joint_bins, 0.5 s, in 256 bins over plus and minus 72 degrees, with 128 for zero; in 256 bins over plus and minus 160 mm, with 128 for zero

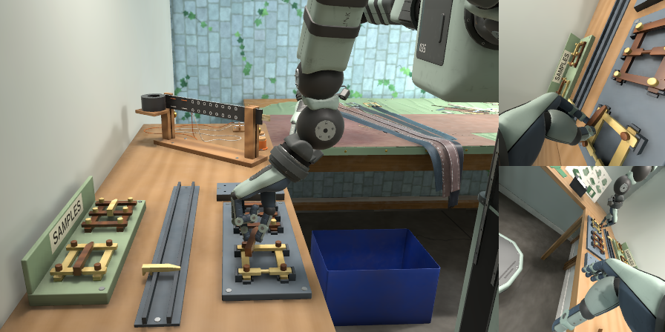R joints 104 77 46 131 30 2 -115, 328 -208 68, -1 0 -100, 36 93 -1, 81, tips 13 -10 103, 18 89 104, 3 90 105, -11 90 102. L joints 119 18 17 124 27 43 -14, 453 230 59, 2 21 -98, -100 9 -1, 1, tips 12 -29 105, 14 -47 106, 6 -37 58, -8 -34 52. Torso joints 818. Base. Camera 440 859 399, 3 -94 -34, -100 -3 1

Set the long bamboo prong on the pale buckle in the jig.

128 128 128 128 128 128 128 255 128 128 128 128 128 128 128 128 128 128 128 128 122 123 131 130 149 130 162 0 128 128 128 128 128 128 128 128 128 128 128 128 128 128 128 128
